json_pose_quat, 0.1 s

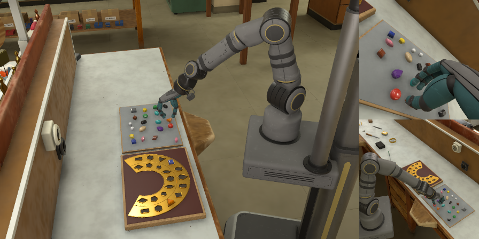R 477 22 44, -1 0 -100, 100 8 -1, 21, tips 13 23 105, 20 56 105, 6 56 105. Base. Camera 155 1106 808, 20 -79 -57, -97 -23 -3
{"arm": {"position": [0.477, 0.022, 0.044], "rotation": [0.004, -0.677, -0.736, 0.003], "gripper": 0.021, "thumb": [0.013, 0.023, 0.105], "index": [0.020, 0.056, 0.105], "middle": [0.006, 0.056, 0.105]}, "base": [0.000, 0.000, 0.000]}

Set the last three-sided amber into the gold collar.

{"arm": {"position": [0.481, 0.003, 0.035], "rotation": [0.000, -0.720, -0.693, 0.001], "thumb": [0.013, 0.022, 0.105], "index": [0.020, 0.057, 0.105]}}
